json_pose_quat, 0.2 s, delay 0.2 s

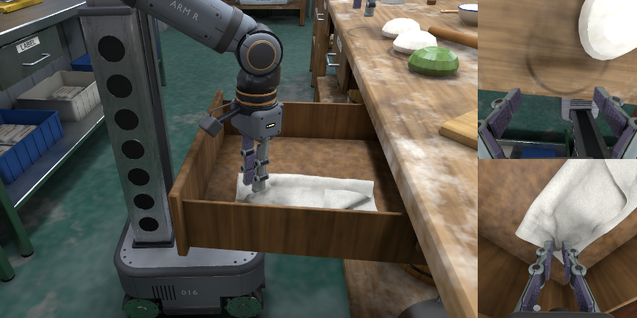R 188 -378 697, -2 -3 -100, 55 -83 1, 15. L 532 216 855, 0 0 -100, 0 -100 0, 106. Camera 164 -908 1079, 0 84 -54, 100 -1 -3
{"right": {"position": [0.188, -0.378, 0.697], "rotation": [0.012, 0.958, 0.287, -0.016], "gripper": 0.015}, "left": {"position": [0.532, 0.216, 0.855], "rotation": [0.001, -1.000, 0.000, 0.001], "gripper": 0.106}}

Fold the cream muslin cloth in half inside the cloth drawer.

{"right": {"position": [0.189, -0.379, 0.701], "rotation": [0.006, 0.991, 0.131, -0.013], "gripper": 0.024}, "left": {"rotation": [0.001, -1.000, 0.001, 0.001]}}
